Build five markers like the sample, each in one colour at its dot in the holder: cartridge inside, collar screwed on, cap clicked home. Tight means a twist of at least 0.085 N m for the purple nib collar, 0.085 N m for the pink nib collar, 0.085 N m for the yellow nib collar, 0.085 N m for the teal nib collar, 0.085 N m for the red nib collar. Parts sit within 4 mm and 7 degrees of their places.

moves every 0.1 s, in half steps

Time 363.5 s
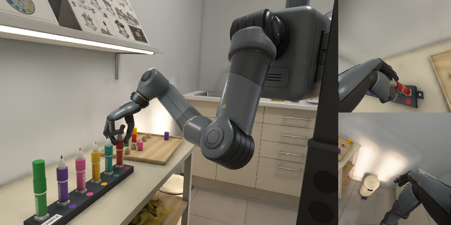C511 R613525575500600500430500572096t517487622i529606623m506607625r482607621e684436501 L462565442499600499598501521020t517472624i525436625m506436625r487460566e533545374

L500500500500532498500t501491498i500503499m500504498r500500498
L500502500500562500500t502484496i500506498m500507497r500500497
L502500498502586500500t502484495i499507498m500508497r500500497e507446414
L502500498502602500500t501483495i499509498m500509497r500500497
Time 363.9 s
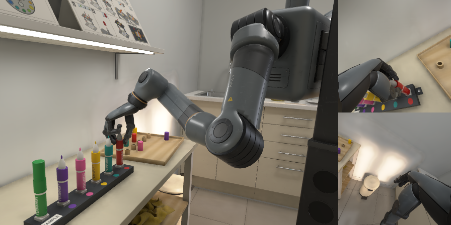C511 R613525575500600500430500572096t517487622i529606623m506607625r482607621e685437501 L462565442500600499598500480016t518470623i525436624m506437624r487460564e534538363

L502500498502606500500r500500497
L502500500502606500500i499509497r500500497
L500502500502606500500t500485495r500500497
L500502498500606498500t500486496i499508498m500508497e436410472
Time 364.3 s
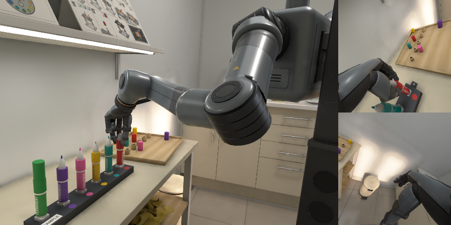C511 R613525575500600500430500572096t517487622i529606623m506607625r482607621e685437501 L463565442498600499554500416016t517470623i525437624m506438624r487460560e528520349

L500502498500606498500t500487496i499507498m500507497r500499498
L498502500502606498500r500499498e428460521
L498500498502606498500
L500500500500606498500
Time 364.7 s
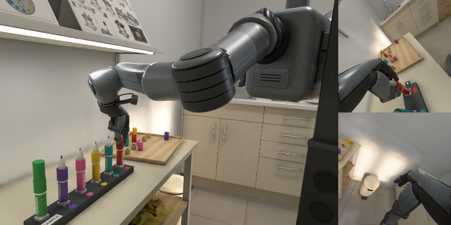C511 R613525575500600500430500572096t517487622i529606623m506607625r482607621e685437501 L463565442498600500477499403016t517470623i525437624m506438624r487459557e512510352

L500500500500608498500t500486496r500499499
L498500498500604498500
L498500500500592498500
L500500500498574498500
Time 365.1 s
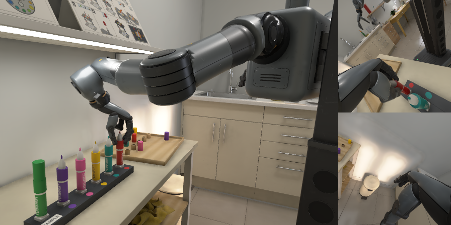C511 R613525575500600500430500572096t517487622i529606623m506607625r482607621e685437501 L462566442498600501417499445016t517470623i525437624m506438624r487458557e499510366

L500500500498542498500
hold
L500500498500502500500
hold
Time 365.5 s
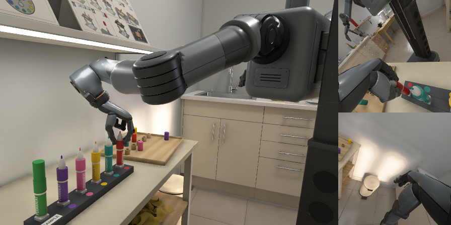C511 R613525575500600500430500572096t517487622i529606623m506607625r482607621e685437501 L462566442499600500408500461016t517470623i525437624m506438624r487458557e496510370

hold
L502498500t500492498i500504499m500504499
L502498500500496500500t500499500i500501500m500501500
L500498500500468500500t500501500i500499500m500499500
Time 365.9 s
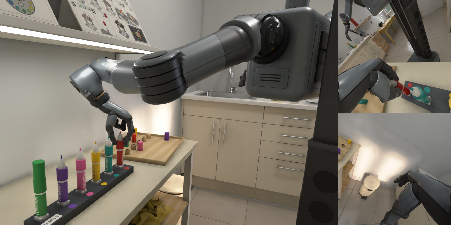C511 R613525575500600500430500572096t517487622i529606623m506607625r482607621e685437501 L462565442499600500410499457018t517472624i525437625m506437625r487458557e496510369

L500498500500436500500t500501500i500498500m500498500
L502500500500414500500t500501500i500498500
L502500500500400502500t500502500i500497500m500498500
L502498500500396502500t500503500i500497500m500497500
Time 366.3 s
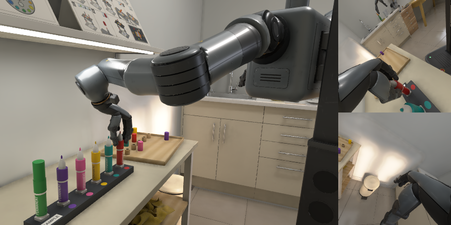C511 R613525575500600500430500572096t517487622i529606623m506607625r482607621e685437501 L463565442499600499456499410023t517474624i525434625m506435625r487458557e505509358

L500498500502394500500i500497500m500496500r500501503
L500500502502396500500r500501505e567500452
L500500502500398502500m500498500r500502506e564518468
L500500502500398502500i500499500r500501506
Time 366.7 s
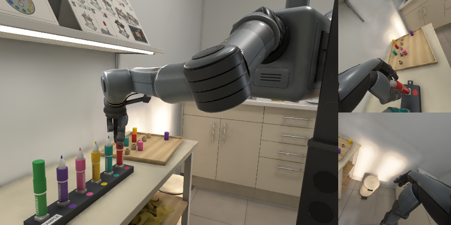C511 R613525575500600500430500572096t517487622i529606623m506607625r482607621e684436501 L463565442500600498532499405028t517476624i526431625m506431625r487460562e519509347

L502500504502400502500r500500505e562570506
L502498504502398504500
L500498504500396504500
L498500502500394502500
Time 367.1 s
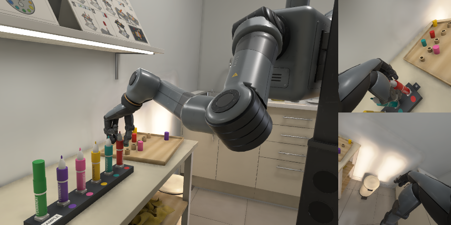C511 R613525575500600500430500572096t517487622i529606623m506607625r482607621e684436501 L463565442500600500589500455028t517476624i526431625m506431625r487459566e531526352

L498500502500394502500
L498500502498404502500
L500498504498422500500
L502500502498452500500
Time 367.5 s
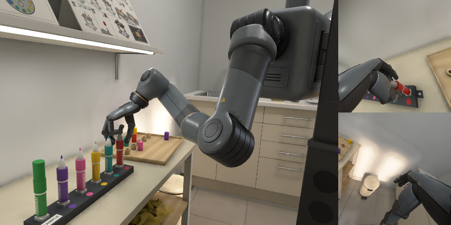C511 R613525575500600500430500572096t517487622i529606623m506607625r482607621e684436501 L462565442499600501598501518028t517476624i526431625m506431625r487459566e531541369

L502500500498482500500
hold
hold
L498502502t500498500i500502500m500502500
